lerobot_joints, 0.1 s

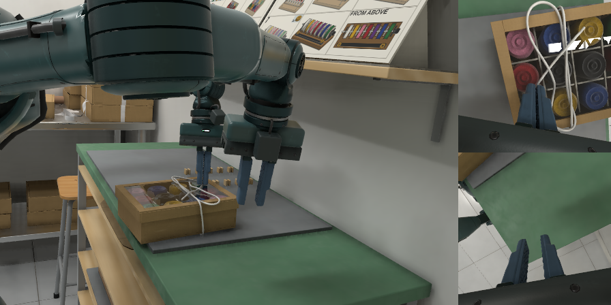R joints 112 62 -109 107 -74 81 -30, 435 -274 160, 0 15 -99, 95 -31 -5, 18. L joints 97 20 -106 83 -69 68 -53, 487 21 94, -9 -24 -97, -94 35 0, 1. Torso joints 388. Base. Camera 106 -809 369, 46 86 -22, 89 -45 9
{"right_j1.pos": 111.7, "right_j2.pos": 62.4, "right_j3.pos": -109.1, "right_j4.pos": 107.1, "right_j5.pos": -74.0, "right_j6.pos": 81.4, "right_j7.pos": -29.7, "right_grip.pos": 17, "left_j1.pos": 97.5, "left_j2.pos": 20.2, "left_j3.pos": -105.9, "left_j4.pos": 83.2, "left_j5.pos": -69.4, "left_j6.pos": 68.5, "left_j7.pos": -52.9, "left_grip.pos": 1, "t1.pos": 387.8, "forward.pos": 0.0, "left.pos": 0.0, "turn_left.pos": 0.0}

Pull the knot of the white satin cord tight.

{"right_j1.pos": 111.7, "right_j2.pos": 62.3, "right_j3.pos": -109.1, "right_j4.pos": 107.1, "right_j5.pos": -74.0, "right_j6.pos": 81.4, "right_j7.pos": -29.7, "right_grip.pos": 17, "left_j1.pos": 97.5, "left_j2.pos": 20.4, "left_j3.pos": -106.1, "left_j4.pos": 83.8, "left_j5.pos": -69.4, "left_j6.pos": 68.2, "left_j7.pos": -51.8, "left_grip.pos": 1, "t1.pos": 387.7, "forward.pos": 0.1, "left.pos": -0.1, "turn_left.pos": 0.0}
